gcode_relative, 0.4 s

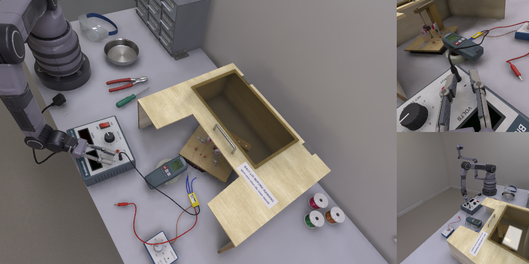R 490 -23 100, 61 72 -34, 76 -64 0, 21. Camera 862 -101 868, -34 42 -84, 56 81 18

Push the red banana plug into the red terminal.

G91 G1 X19.4 Y-14.4 Z3.4 A-13.1 B8.4 C1.6 S20.5
